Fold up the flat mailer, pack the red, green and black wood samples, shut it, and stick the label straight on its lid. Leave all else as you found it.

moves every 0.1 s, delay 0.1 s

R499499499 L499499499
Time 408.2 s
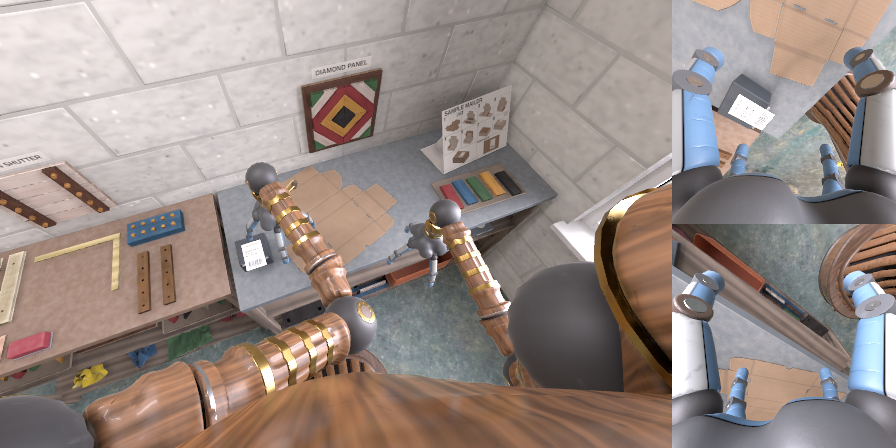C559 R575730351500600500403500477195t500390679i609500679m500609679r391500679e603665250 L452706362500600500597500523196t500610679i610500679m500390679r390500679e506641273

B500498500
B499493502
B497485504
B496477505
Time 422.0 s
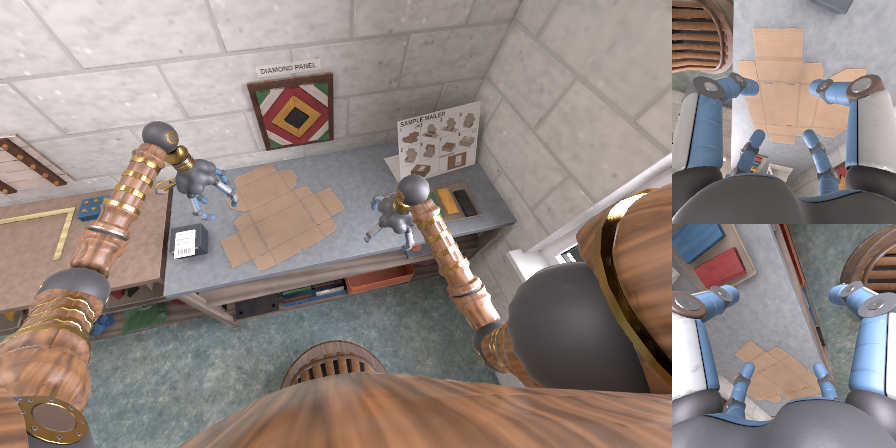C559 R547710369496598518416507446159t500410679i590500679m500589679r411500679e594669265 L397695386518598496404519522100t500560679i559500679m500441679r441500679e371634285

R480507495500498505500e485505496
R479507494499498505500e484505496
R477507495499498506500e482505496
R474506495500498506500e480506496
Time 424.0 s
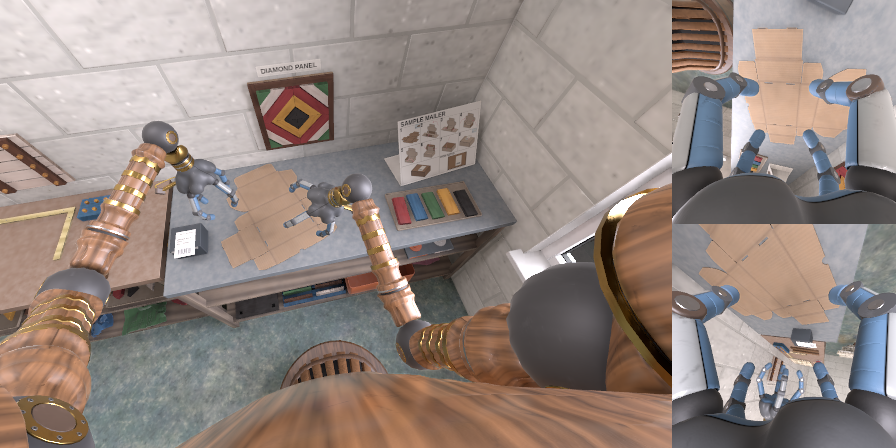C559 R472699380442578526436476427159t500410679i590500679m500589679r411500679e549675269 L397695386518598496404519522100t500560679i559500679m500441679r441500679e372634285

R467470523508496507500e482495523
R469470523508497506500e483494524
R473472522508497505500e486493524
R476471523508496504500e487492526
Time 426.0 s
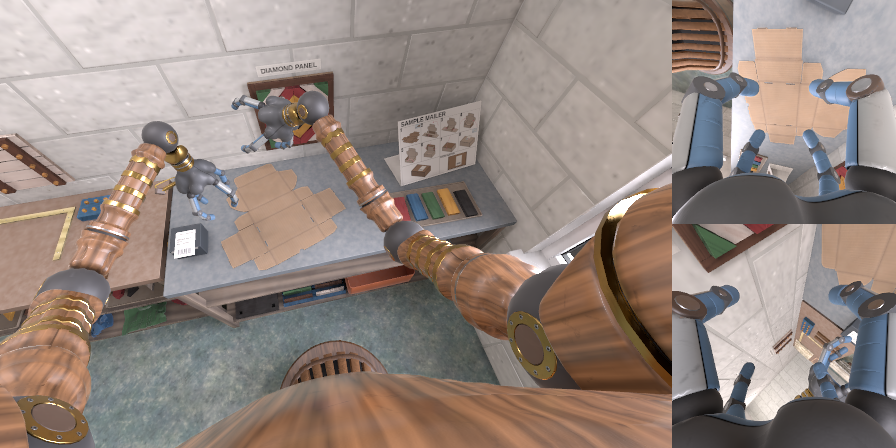C559 R436654432431558544461521410159t500410679i590500679m500589679r411500679e545651324 L397695385518598496404519522100t500560679i559500679m500441679r441500679e372634284

R497512506501499495500e510483521
R501514506500499494500e509483519
R504516507500499494500e508483519
R506517507500500494500e509483517
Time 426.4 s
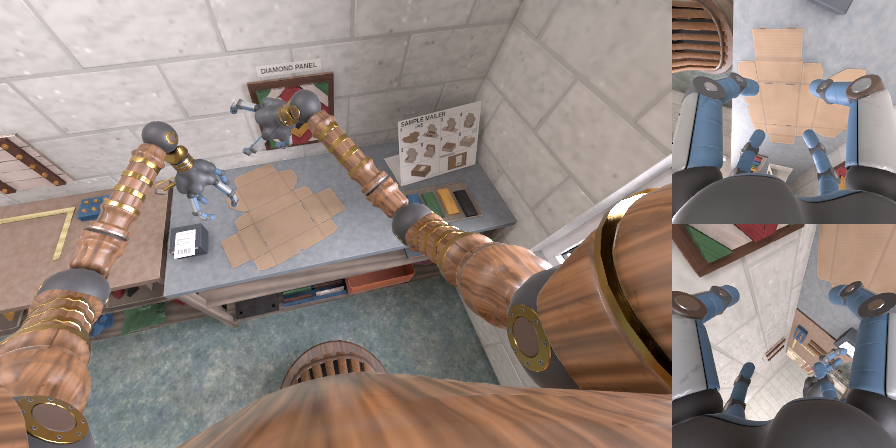C559 R434659435436563543464525410159t500410679i590500679m500589679r411500679e550645333 L397695385518598496404519522100t500560679i559500679m500441679r441500679e372634284

R510517508500501494500e509483516
R513518508500501494500e509484515
R515518509501501494500e509485515
R517517510501501494500e508485514
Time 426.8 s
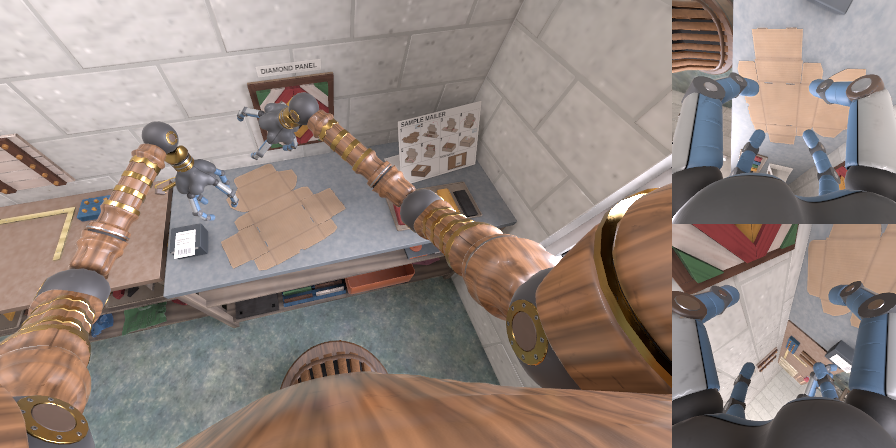C559 R438668439442569544466529411159t500410679i590500679m500589679r411500679e555639339 L397695385518598496404519522100t500560679i559500679m500441679r441500679e372634284

R518517509500501494500e507485513
R519516509500501494500e506486512
R519515508500501495500e506487511
R519513508500502495500e505488509
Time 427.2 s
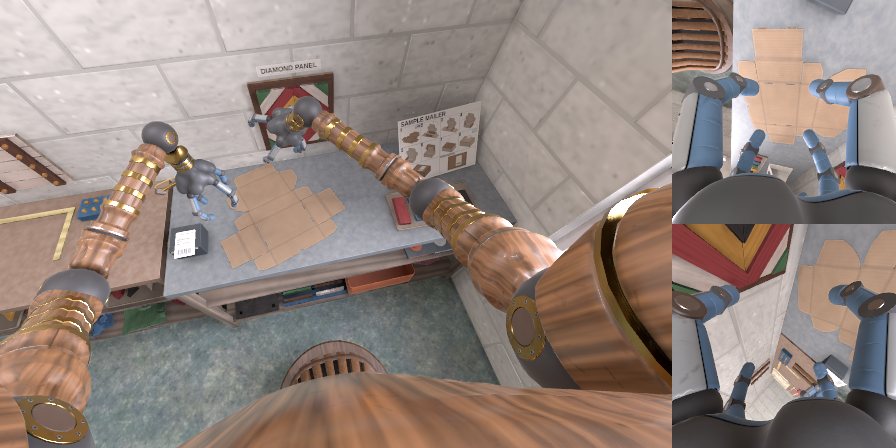C559 R445676444449573546467533411159t500410679i590500679m500589679r411500679e560634343 L397695385518598496404519522100t500560679i559500679m500441679r441500679e372634284

R519512508500502495500e503489508
R518511507500501496500e503490507
R517510506500501497500e503491507
R516508505500502497500e502491506
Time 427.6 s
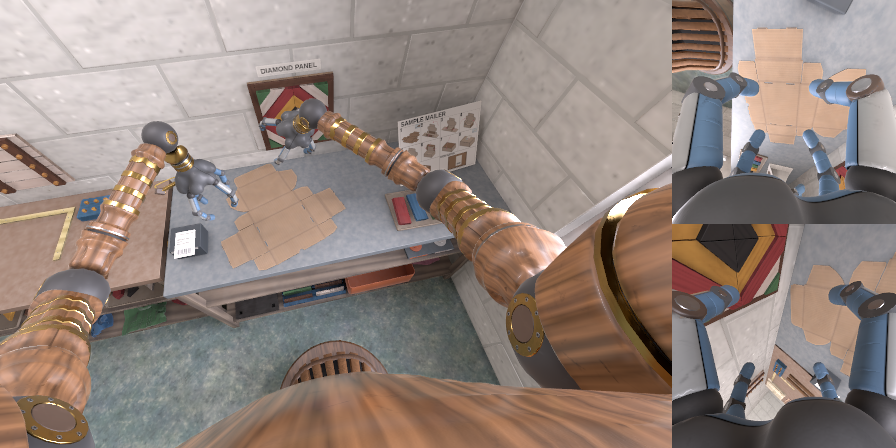C559 R453683448456576547468535412159t500410679i590500679m500589679r411500679e563630346 L397695385518598496404519522100t500560679i559500679m500441679r441500679e372634284

R514507504500502497500e500492506
R511506503500501497500e499493505
R509504502e498495504
R507502501500500499500e498496503
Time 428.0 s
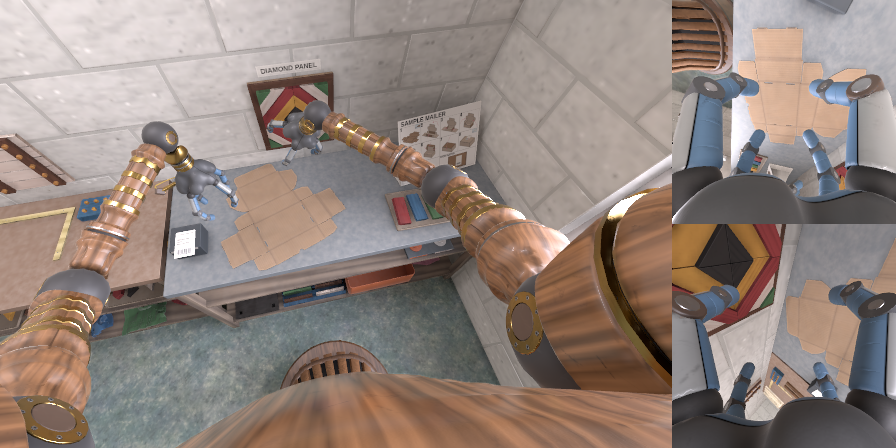C559 R459686451460578548467537413159t500410679i590500679m500589679r411500679e566628347 L397695385518598496404519522100t500560679i559500679m500441679r441500679e371634284

hold
R502499499
hold
hold
hold
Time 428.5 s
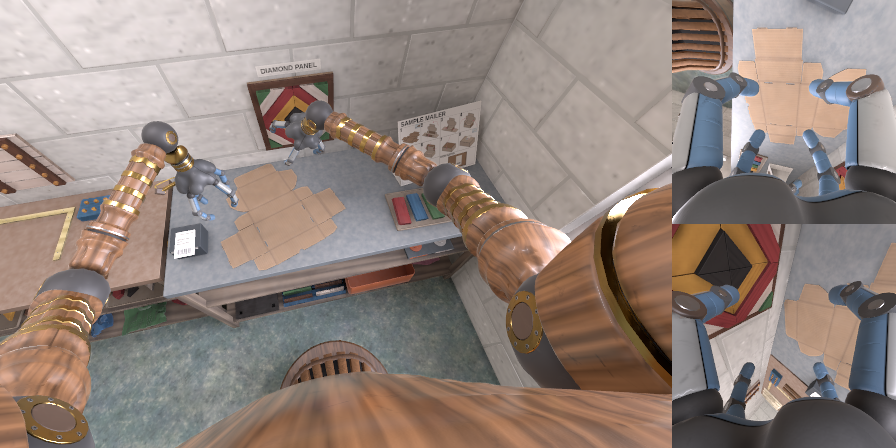C559 R460687451461579548468537413159t500410679i590500679m500589679r411500679e567627348 L397695385518598496404519522100t500560679i559500679m500441679r441500679e371634284

hold
R503499499
hold
R502499498
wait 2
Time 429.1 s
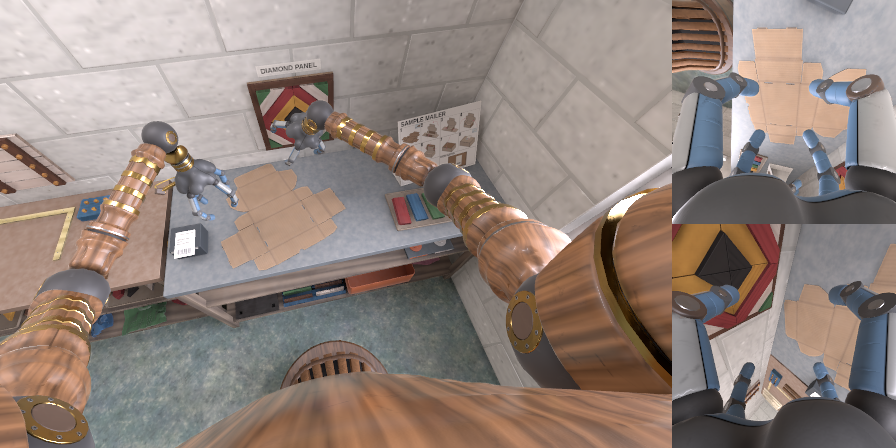C559 R461687451461579548467537413159t500410679i590500679m500589679r411500679e567627347 L397695385518598496404519522100t500560679i559500679m500441679r441500679e371634284

hold
R501501499 L501501499
R501506499e495505502 L501506499e500504505
R501513499e496512502 L501513499e500511505
R501518499e496517502 L501518499e501517504
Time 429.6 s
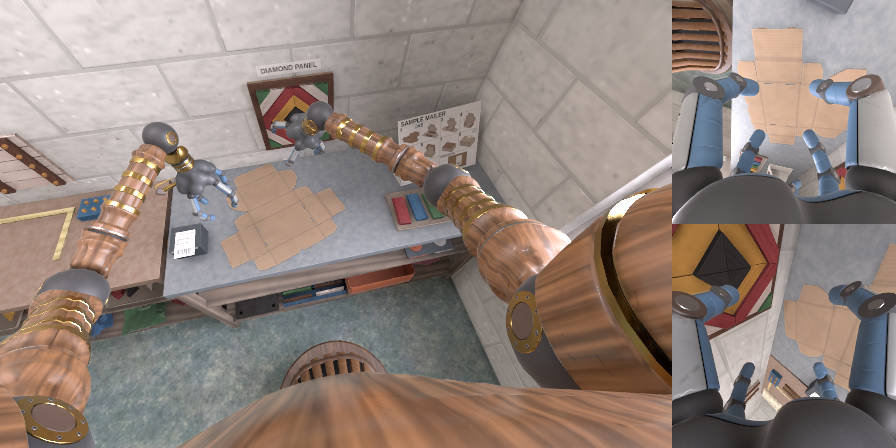C559 R461688452461579548468537413159t500410679i590500679m500589679r411500679e567628348 L397696385518598496404519522100t500560679i559500679m500441679r441500679e371634284

R501522499e495519501 L501522499e502519504
R501524498e495520501 L501524499e503520504
R501521498e495519501 L501521499e502519504
R502518499e496518502 L501518498e501518504
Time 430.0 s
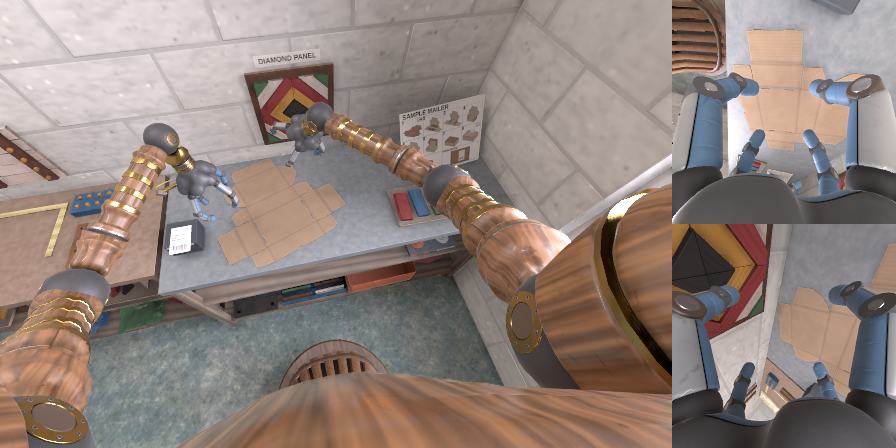C559 R461689451461579548468537413159t500410679i590500679m500589679r411500679e567628347 L397697385518598496404519522100t500560679i559500679m500441679r441500679e372634284

R501518499e496518502 L501518498e501518504
R501519499e495518502 L501519499e501518505
R501519499e495519502 L501520499e502518505
R501519499e496519502 L501519499e502518504
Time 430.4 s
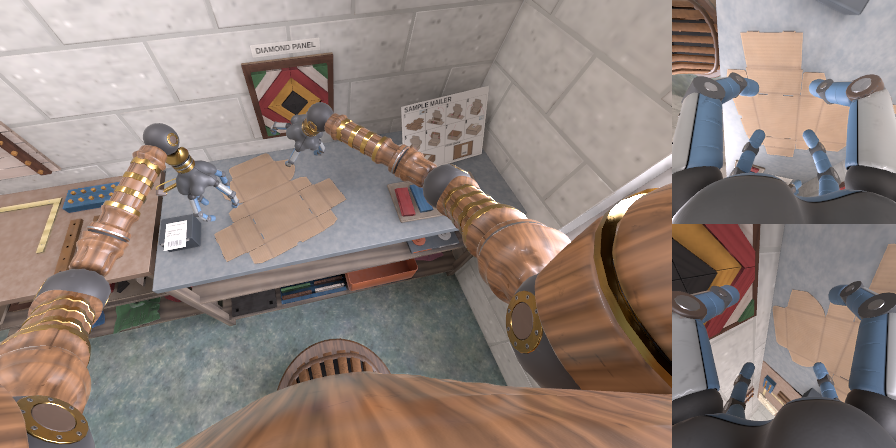C559 R461689452461579548468537413159t500410679i590500679m500589679r411500679e566628347 L397697385518598496404519522100t500560679i559500679m500441679r441500679e371634284

R501519498e496518502 L501519499e501518504
R501518499e496518502 L501518499e501518504
R501520499e495519502 L501520499e502519504
R501520499e495519502 L501519499e502519504
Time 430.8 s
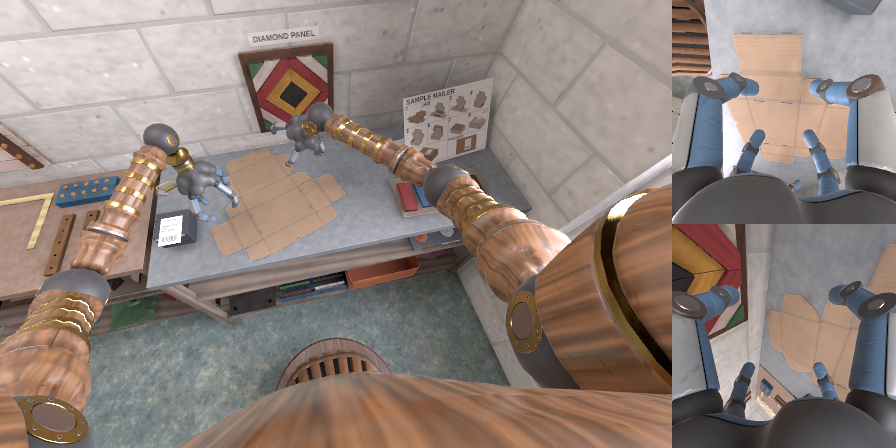C559 R461689452461579548467537413159t500410679i590500679m500589679r411500679e567628347 L397697385518598496404519522100t500560679i559500679m500441679r441500679e371634284

R501519498e496519502 L501519499e501518504
R501518499e496518502 L501518499e501518504
R501515499e497517502 L501515499e501517504
R501509499e497513503 L501509499e500513505
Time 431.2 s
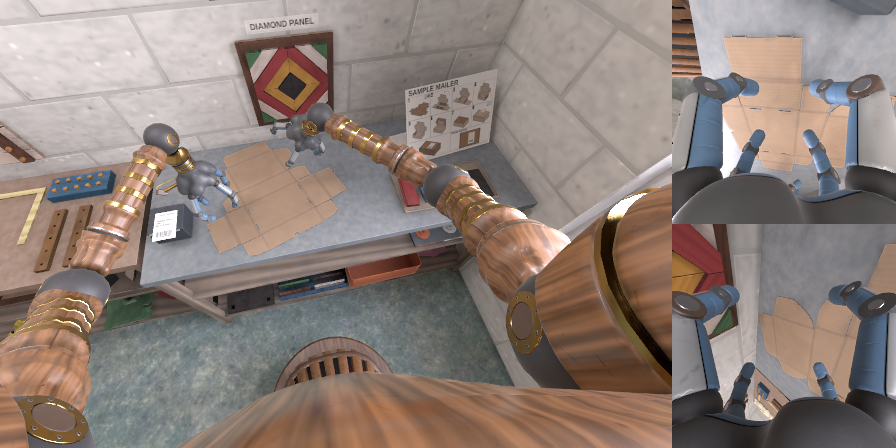C559 R461689452461579548468537413159t500410679i590500679m500589679r411500679e566628347 L397697385518598496404519522100t500560679i559500679m500441679r441500679e371634284

L501503499
hold
hold
hold
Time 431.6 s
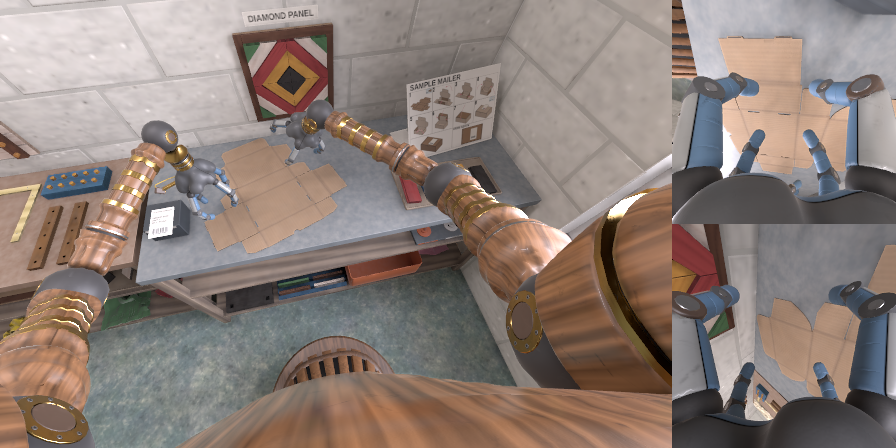C559 R461687452461578548467537413159t500410679i590500679m500589679r411500679e567627348 L397695385518598496404519522100t500560679i559500679m500441679r441500679e371633284

hold
R501507498 L500506499500500501500
R501515498 L500514498
R500523498 L501523498
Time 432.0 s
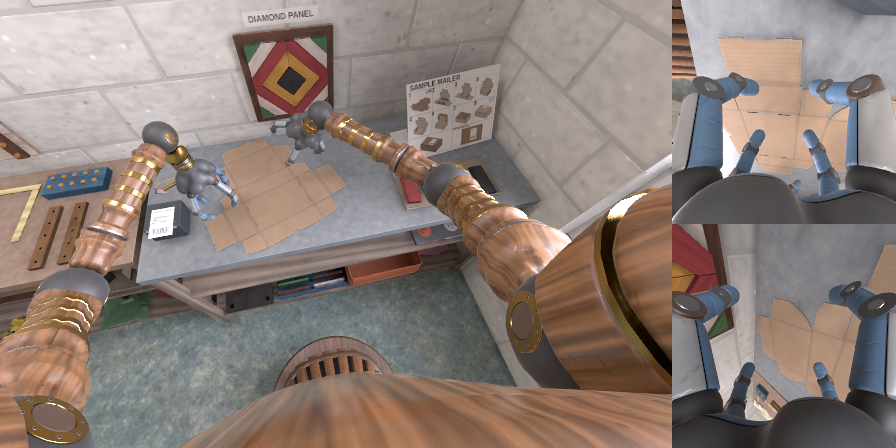C559 R461688452461579548468537413159t500410679i590500679m500589679r411500679e567628348 L397696385518598496404518522100t500560679i559500679m500441679r441500679e371633284

R500527498501501500500 L500528498501501500500
R500527497 L500527498
R501523497 L500522498
R501516498 L501516498500500501500
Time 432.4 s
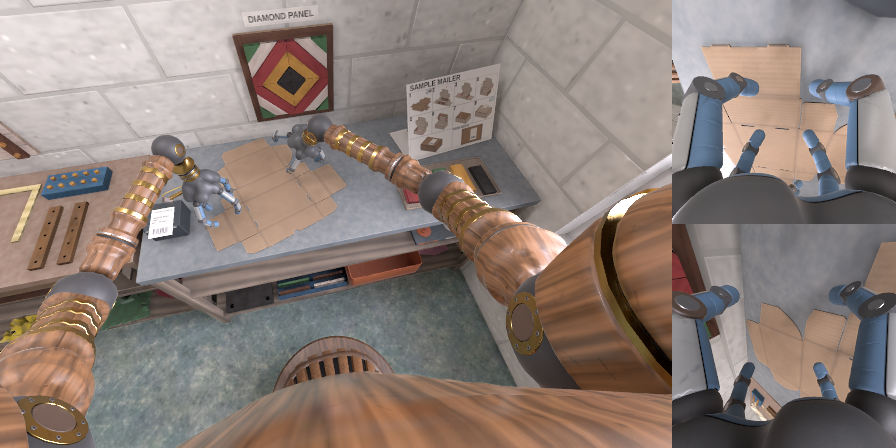C559 R461700451461578549467537413159t500410679i590500679m500589679r411500679e564631345 L397708385518598496404518523100t500560679i559500679m500441679r441500679e374637283

R501511498 L501510498
L501504499
R500504498500500500500i502502500 L501504499
Ri504503500
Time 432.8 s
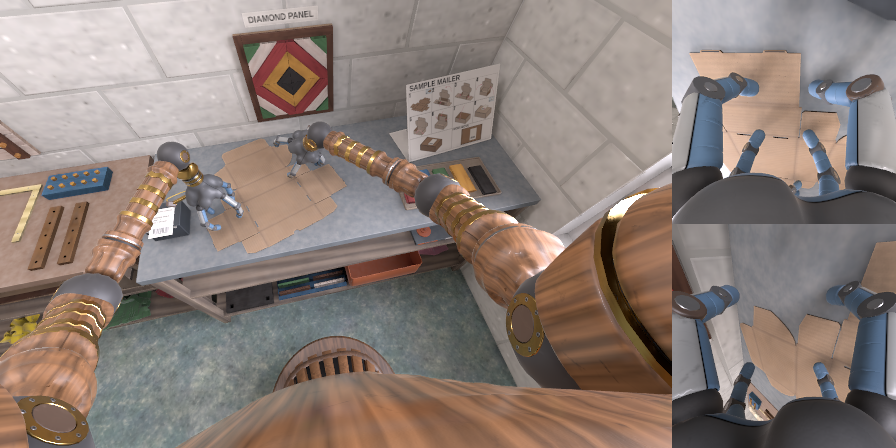C559 R461704451462579549467538414159t500410679i587498679m500589679r411500679e562633345 L396712385516599496404517523099t500559678i559500679m500441679r441500679e375638284

Lt500502501
R501502499i505504500 L502502498t500503501
R503501496 L504501495
R506499492i506505500 L507500491t500504501
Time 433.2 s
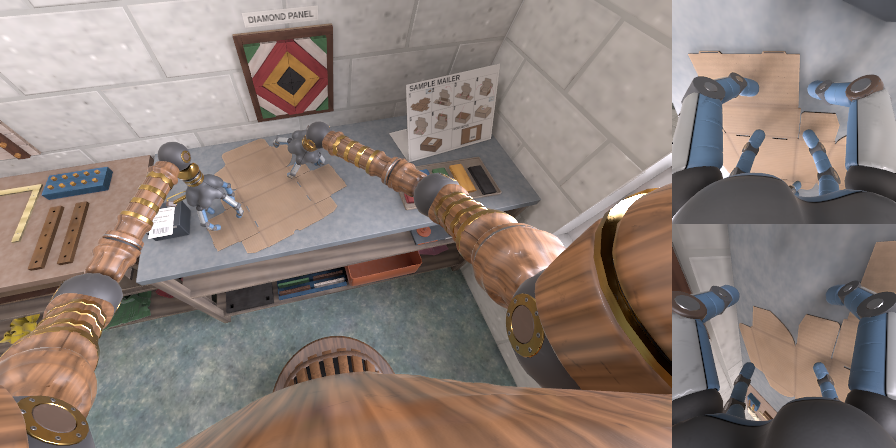C559 R460704451463579549467538414159t500410679i587498679m500589679r411500679e561632345 L396712385515599496404516523098t500558678i559500679m500441679r441500679e375638284

R508499488 L509500488
R510500486i507505499 L510500486
R511500486i507505499 L511501485
R511501485i508505499 L512501485e500505492
